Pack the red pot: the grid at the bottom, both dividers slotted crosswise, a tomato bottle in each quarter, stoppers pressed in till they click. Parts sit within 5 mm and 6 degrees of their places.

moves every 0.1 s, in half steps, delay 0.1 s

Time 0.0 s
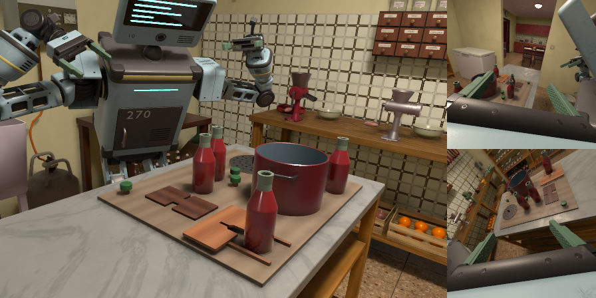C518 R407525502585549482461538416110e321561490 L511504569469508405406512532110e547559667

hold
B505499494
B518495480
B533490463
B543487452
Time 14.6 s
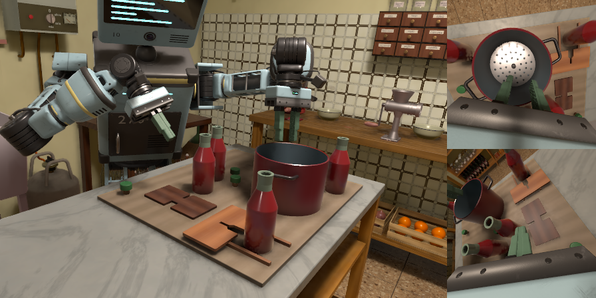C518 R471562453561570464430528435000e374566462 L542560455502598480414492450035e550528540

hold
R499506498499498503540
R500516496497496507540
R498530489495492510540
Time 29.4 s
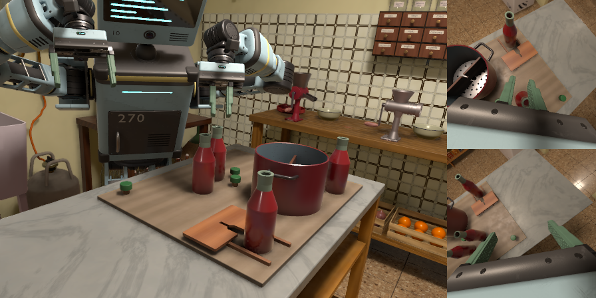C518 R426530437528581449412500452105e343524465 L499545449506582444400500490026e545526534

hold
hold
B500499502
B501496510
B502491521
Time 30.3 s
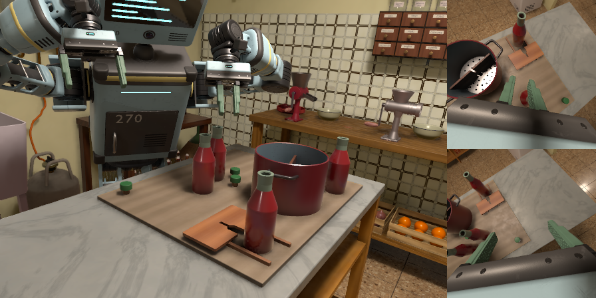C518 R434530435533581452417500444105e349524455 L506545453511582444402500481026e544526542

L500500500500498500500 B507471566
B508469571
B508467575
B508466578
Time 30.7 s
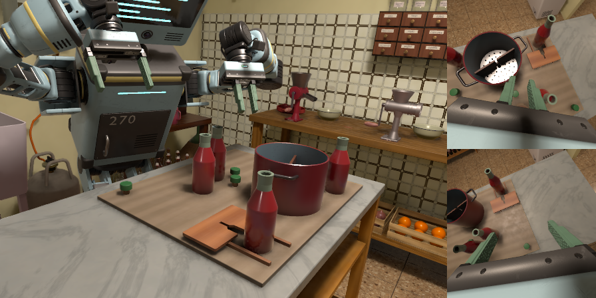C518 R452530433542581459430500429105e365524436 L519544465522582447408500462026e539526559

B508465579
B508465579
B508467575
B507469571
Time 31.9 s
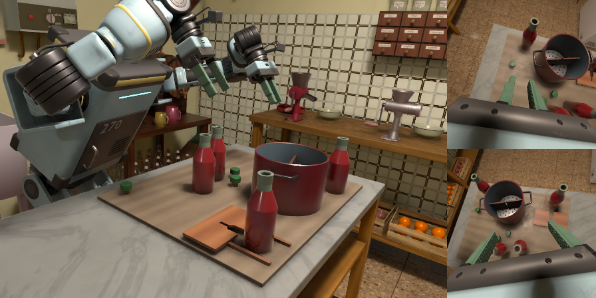C518 R501530447557581487478500403105e426524404 L542545509546582467441500419026e509526600

L501500502
hold
hold
hold
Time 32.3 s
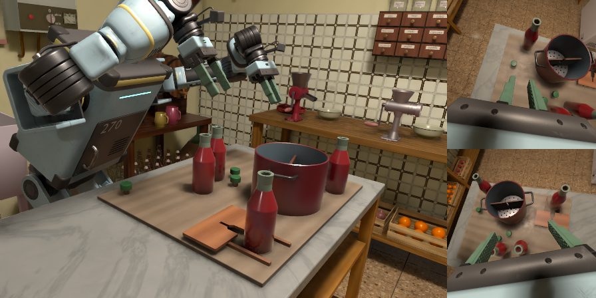C518 R502530448557581487478500402105e426524404 L542545510546582467442500419026e509526600

R500506496498496501500
R500512488499492503500
R500526478499484506500
R501536468496478509500
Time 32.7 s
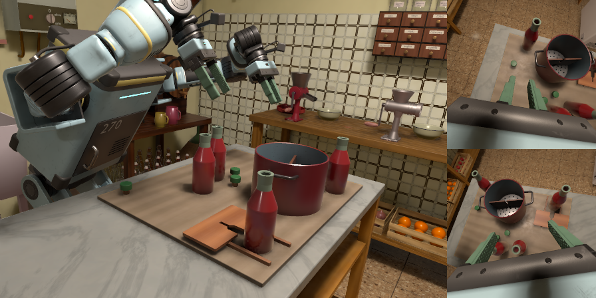C518 R502532446556582489482499402105e425525403 L542545510546582467442500419026e509526600

R501546461495472510500
R501550457496468512500
R499554453496466512500
R499554453496466512500
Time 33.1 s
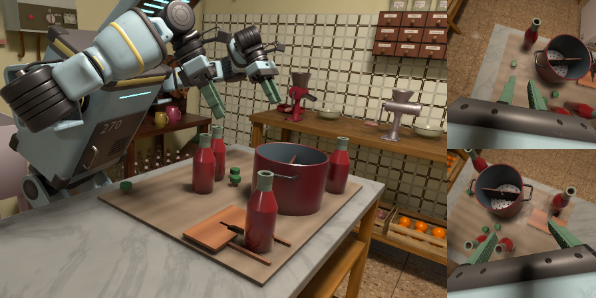C518 R502542437550586498504495400105e420531399 L542545510546582467442500419026e509526600

R499554453496466512500
R499552453496466512500
R499552453495466510500
R499554453495466510500
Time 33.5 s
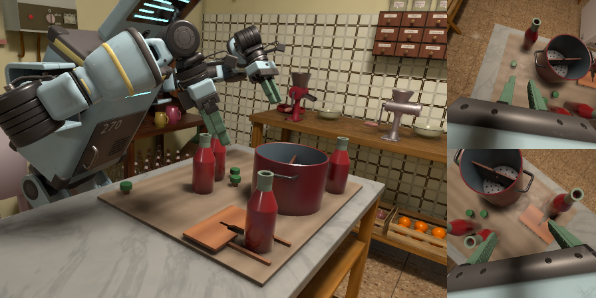C518 R502554427542591507530493405105e416538396 L542545510546582467442500419026e509526600

R498554452494466513500
R498552452494466513500
R499554453494466513500
R498554452494466513500
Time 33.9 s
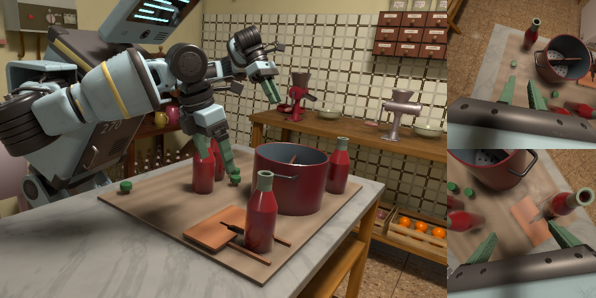C518 R501566416530594512554494416105e414542396 L542545510546582467442500419026e509526600

R498552452496466512500
R498552452495466510500
R496548457495470510500
R498540463495474510500
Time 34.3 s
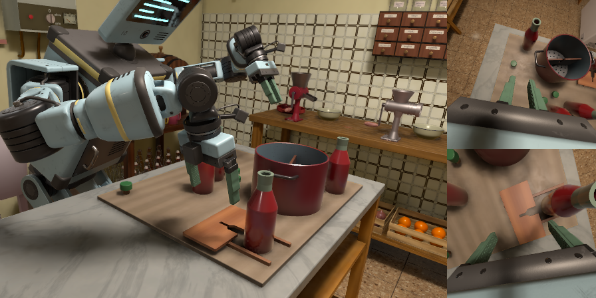C518 R501577406518597515574497433105e417545396 L542545510546582467442500419026e509526600

R500528474497482507500e510500505
R499518484498490504500e504496502
R500506493498494501500
hold
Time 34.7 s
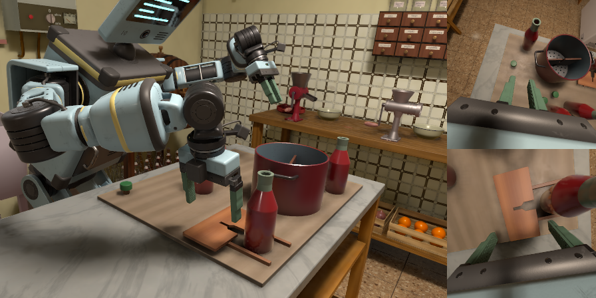C518 R501583401511598515582499442105e419546398 L542545509546582467442500419026e509526600

hold
hold
R500506500500502500500
R500516500
R498530501502502499500
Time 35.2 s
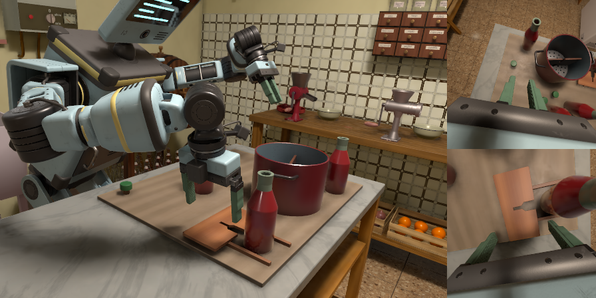C518 R501583401511598515582499442105e419546398 L542545510546582467442500419026e509526600

R498542501502502499500
R500546500502502499500
R500542500
R500532500500502500500
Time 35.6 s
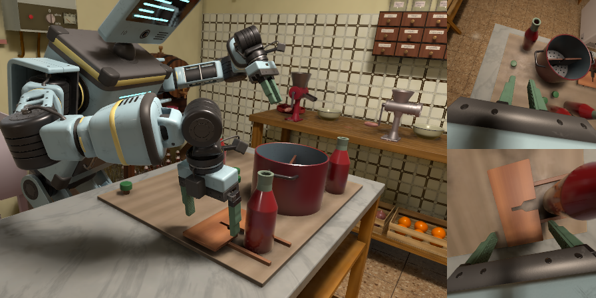C518 R501591401512598515581499441105e418549397 L542545510546582467442500419026e509526600

R500522500
R500510500
hold
hold
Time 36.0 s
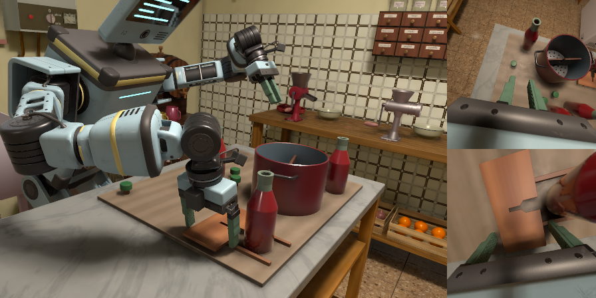C518 R501597401512598515581499441105e417551397 L542545510546582467442500419026e509526600

R500500500500500500460
R500500500500500500460
R500500500500500500460
R500500500500500500460
R500500500500500500490
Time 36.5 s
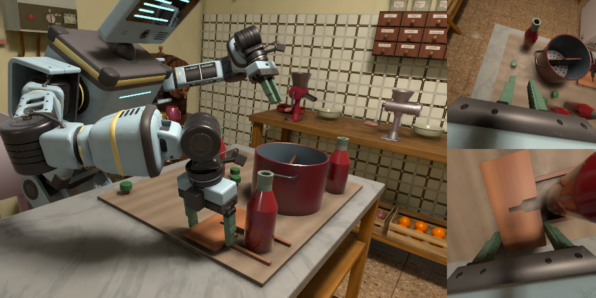C518 R501596401512598515581499441086e417551397 L542545510546582467442500419026e509526600

R500500500500500500490
R500500500500500500490
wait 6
R500488500 L501496497497498502508
R498474504 L502492492492496503500
R487454517504504500500 L503486486485492507500
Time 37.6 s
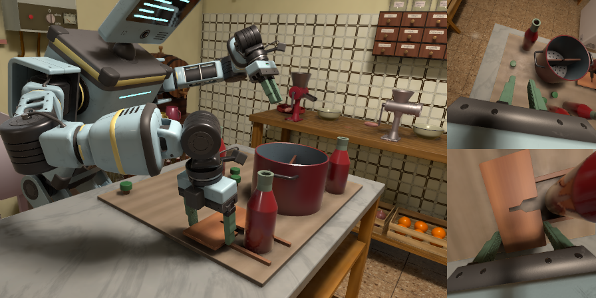C518 R500595401512598515580499441086e417551397 L542544509546582466443498418032e509526600

R473438532508510502500 L504482481478486510500
R462426548513516506500 L504476476473484513500
R456422561518518505500 L504474473471482514500
R462420571520522506500 L506472472468482513500
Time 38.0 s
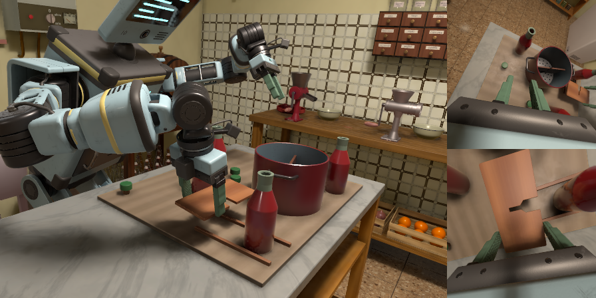C518 R494581409512597521575505434086e414548395 L543540505544579457452480415034e509527599

R474420578521524508500 L505472471468482513500
R497422585523524507500 L508472471468482513500
R518426588523526507500e534474512 L509472473470482512500
R538434585524526508500e553472521 L509470473471482514500
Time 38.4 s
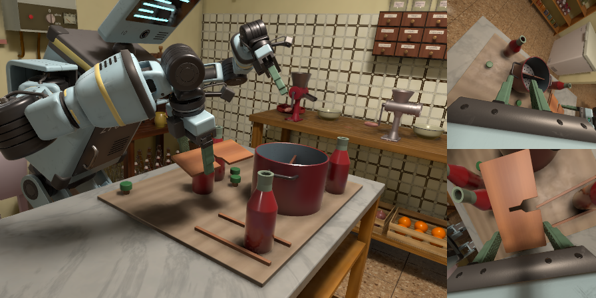C518 R491564426513593534561520423086e413544395 L544533498543571445467455417034e509529597

R555440583523526507500e562474527 L506470472469482515500
R569448579520524506500e570478536 L506470472468482513500
R574454576520524506500 L507472474470482512500
R578454574522524505500 L508468476471482511500
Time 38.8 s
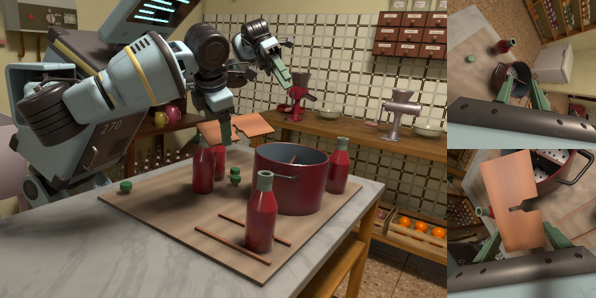C518 R503551444515587546544536418086e425538401 L546527492545562435484435426034e510530595

R578460571520522506500 L508482479476484511500
R581456572519522504500 L505482485481490507500
R578456571518524505500 L502488492489494505500
R571458566517522504500
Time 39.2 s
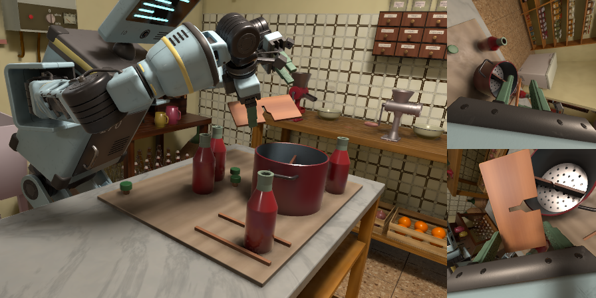C518 R520542460519580556528551418086e440534413 L547522488547554431496423437034e510531593

R563466557515518502500
R546476539511514502500
R529484524508510502500
R512492511
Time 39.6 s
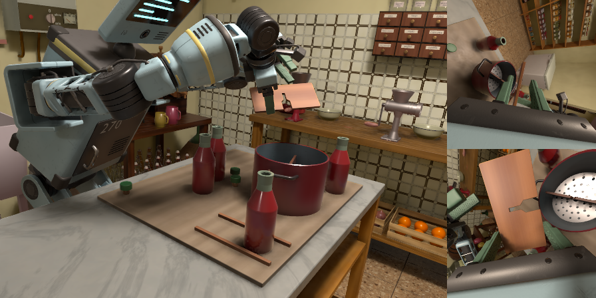C518 R532536472524575561516559421086e450529424 L547522488548554430497422437034e510531592

hold
hold
hold
L504506491
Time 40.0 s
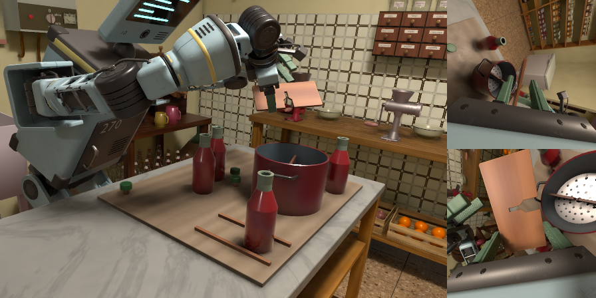C518 R532535472525575562515560421086e451529425 L547522488548554430497422437034e510531592

L508514479497500499500
L510526463499502498500
L512532455
L509528461
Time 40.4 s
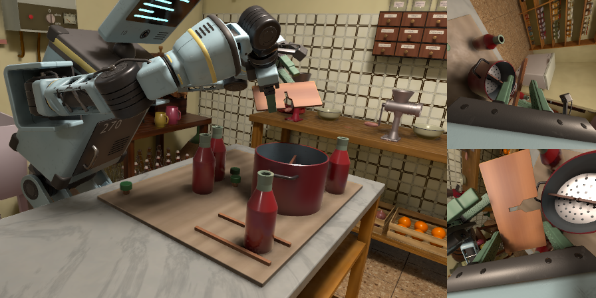C518 R532535472525575562515560421086e451529425 L549526482547553430496422438034e510533589

L504520473
L501510487
hold
hold
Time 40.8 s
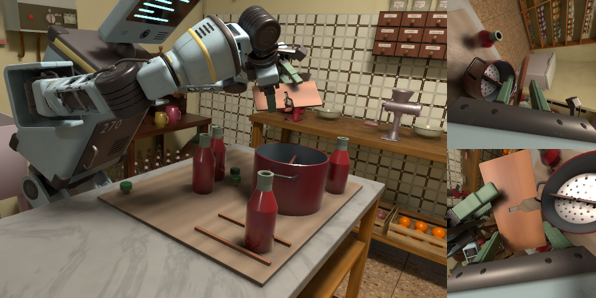C518 R532535472525575562515560421086e451529425 L550530477547553430495422438034e510535584

L501500502500500500466
hold
hold
hold
hold
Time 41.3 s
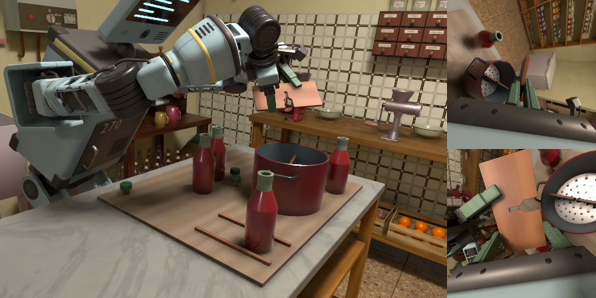C518 R532535472525575562515560421086e451529425 L550530478547553430495422438006e510535584

hold
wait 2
R500500500500500500519
hold
hold
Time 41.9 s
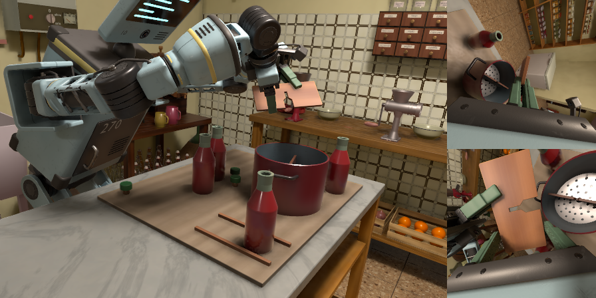C518 R532535472525575562515560421098e451529425 L550530478547553430495422438005e510535584

hold
R500496496
R498488489
R489478483496502498500
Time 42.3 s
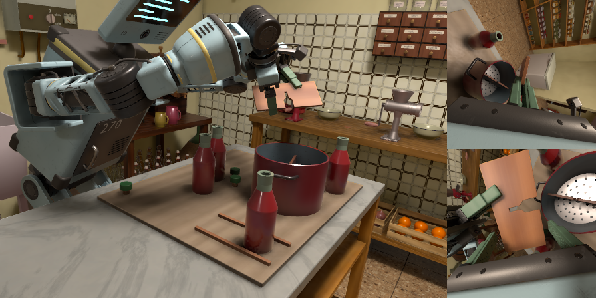C518 R532535472525575562515560421105e451528425 L550530478547553430495422438005e510535584

R477470479490504495500
R459474484481508493500
R444490498475510490500
R436508507471512488500
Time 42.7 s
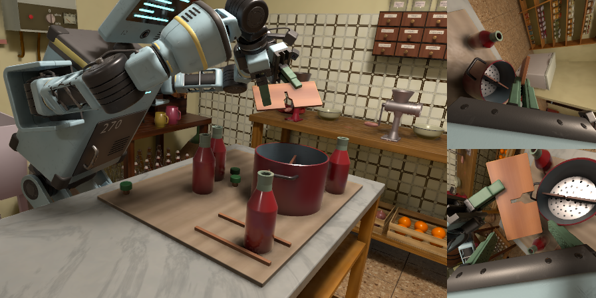C518 R526529468531579553514551415105e447525421 L550530478547553430495422438005e510535584

R433518510470512486500
R433520510470512486500
R434526511470512486500
R435530510470512486500
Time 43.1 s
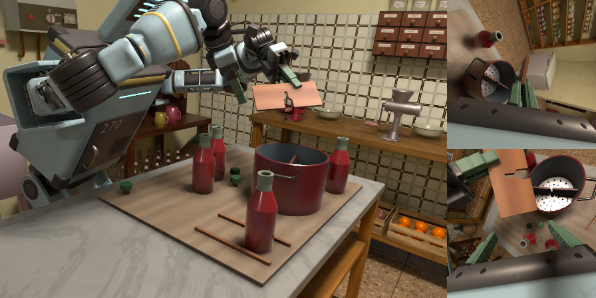C518 R512533470544584531510529405105e436524411 L550530478547553430495422438005e510535584

R435534510471512488500e464482480
R437536509472512489500
R444534509475510490500
R459526507480508491500
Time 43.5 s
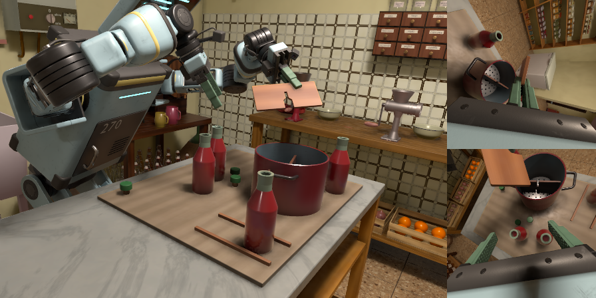C518 R498540472555583508503508400105e429520407 L550530478547553430495422438005e510535584

R473518503487504494500
R484510501
R494504502498500501500
hold
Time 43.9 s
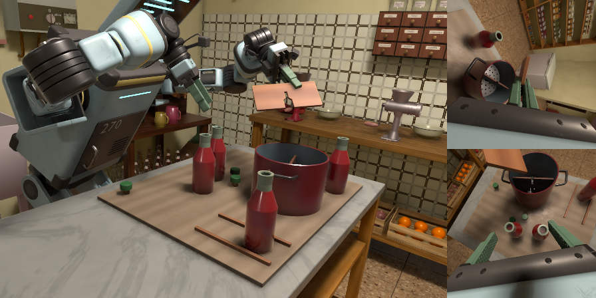C518 R492543473559581500500500400105e427519406 L550530478547553430495422438005e510535584

hold
hold
B500498495
B498493481
